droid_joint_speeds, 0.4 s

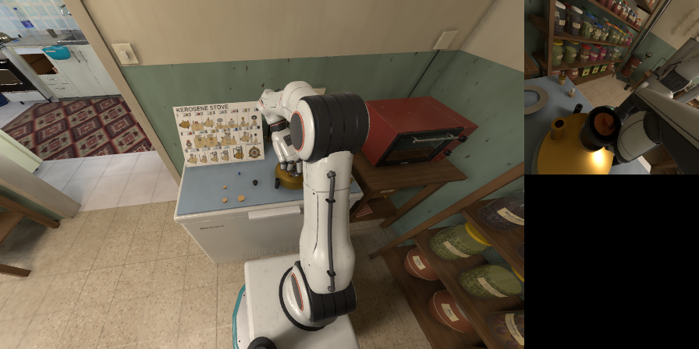R joints -3 24 93 -56 119 126, 515 -64 128, 3 -9 -100, -93 -36 1, 1, tips 18 50 176, 31 62 173, 10 82 178, -14 61 80, -31 60 72. Torso joints 495. Base. Head -8 50. Camera 19 145 708, 64 -9 -77, -14 -99 0

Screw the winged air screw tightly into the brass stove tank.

[-0.05, -0.08, 0.10, -0.02, -0.13, -0.09, 1.00, -0.010, -0.082, 0.032, 0.003, 0.013, 0.006, 0.009, 0.052, 0.026, 0.000, 0.000, 0.000, 0.000, 0.000, 0.000, 0.000, 0.000, 0.000, 0.000, 0.00, 0.00]
